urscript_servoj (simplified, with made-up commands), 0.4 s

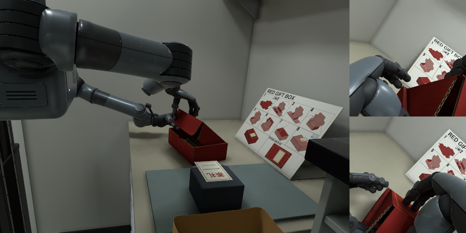R joints 84 11 -90 86 39 -73 98, 555 206 1006, 10 3 -99, 99 13 10, 62, tips 16 1 124, 26 79 125, 6 80 125, -15 76 121. L joints -4 55 -26 108 97 14 27, 578 256 946, 57 -79 -21, -82 -55 -16, 84, tips 16 4 124, 28 -97 125, 6 -96 125, -17 -97 121. Torso joints 731. Base. Camera 209 -699 1275, 30 91 -27, 95 -30 5
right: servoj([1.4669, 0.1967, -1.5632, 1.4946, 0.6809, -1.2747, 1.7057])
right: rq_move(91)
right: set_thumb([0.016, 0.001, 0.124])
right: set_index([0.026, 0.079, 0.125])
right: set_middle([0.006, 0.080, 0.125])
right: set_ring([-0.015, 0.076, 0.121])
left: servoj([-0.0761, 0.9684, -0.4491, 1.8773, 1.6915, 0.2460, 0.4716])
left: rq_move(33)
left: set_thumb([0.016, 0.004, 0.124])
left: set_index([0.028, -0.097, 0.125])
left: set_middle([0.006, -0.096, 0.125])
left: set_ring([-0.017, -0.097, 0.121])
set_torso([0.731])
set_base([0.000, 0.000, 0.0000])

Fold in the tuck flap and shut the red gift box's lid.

right: servoj([1.4861, 0.1596, -1.5112, 1.3891, 0.8154, -1.2672, 1.5935])
right: rq_move(133)
right: set_thumb([0.017, 0.008, 0.124])
right: set_index([0.027, 0.076, 0.125])
right: set_middle([0.006, 0.079, 0.125])
right: set_ring([-0.015, 0.075, 0.121])
left: servoj([-0.0837, 0.9620, -0.4529, 1.8718, 1.6315, 0.2562, 0.5109])
left: rq_move(32)
left: set_thumb([0.009, 0.004, 0.123])
left: set_index([0.028, -0.096, 0.125])
set_base([0.000, 0.000, -0.0004])
